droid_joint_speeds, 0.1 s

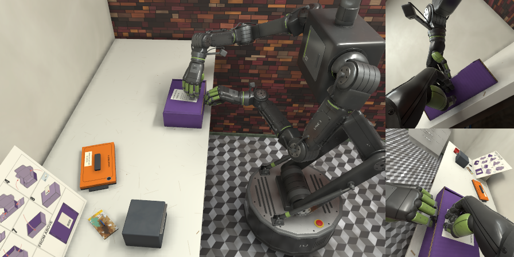R joints 58 32 -53 90 75 -74 -23, 521 -94 890, -1 -3 -100, 39 92 -3, 8, tips 15 35 124, 21 59 125, 4 58 125, -12 59 122, -27 61 110. L joints 18 4 -67 97 114 61 -101, 468 -94 848, 78 -12 -61, -61 8 -79, 14, tips 15 -32 124, 21 -61 125, 4 -61 126, -13 -62 121, -27 -64 110. Torso joints 395. Base. Camera 564 1013 1711, -1 -73 -68, -100 4 -2

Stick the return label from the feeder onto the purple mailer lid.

[0.00, 0.00, 0.00, 0.00, 0.00, 0.00, 0.00, 0.91, 0.000, 0.000, 0.000, 0.000, 0.000, 0.000, 0.000, 0.000, 0.000, 0.000, 0.000, 0.000, 0.000, 0.000, 0.000, 0.00, 0.00, 0.00, 0.00, 0.00, 0.00, 0.00, 0.84, 0.000, 0.000, 0.000, 0.000, 0.000, 0.000, 0.000, 0.000, 0.000, 0.000, 0.000, 0.000, 0.000, 0.000, 0.000, 0.000, 0.000, 0.000, 0.00]
